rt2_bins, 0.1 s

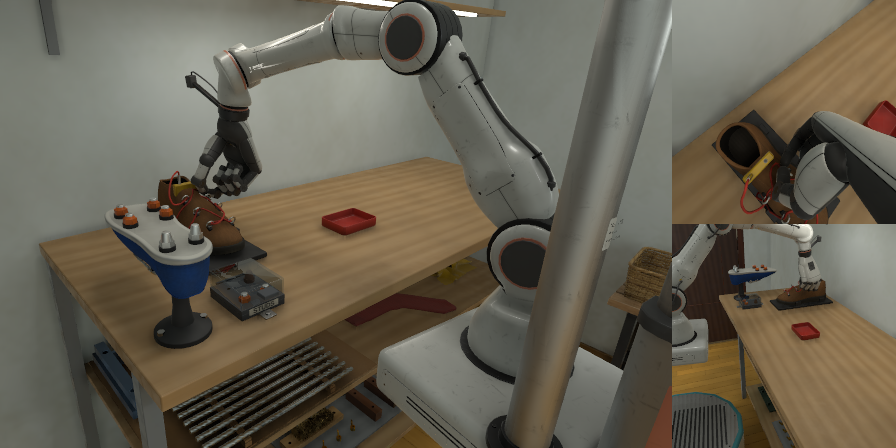R 715 260 102, -7 61 -79, 39 -71 -58, 0, tips 24 54 155, 27 76 157, 9 63 95, -14 59 85, -31 58 77. Base. Camera -253 597 445, 75 -55 -37, -58 -82 4

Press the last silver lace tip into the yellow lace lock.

0 128 128 128 130 129 131 255 129 127 129 128 128 128 128 128 128 128 128 128 128 128 128 128 128 128
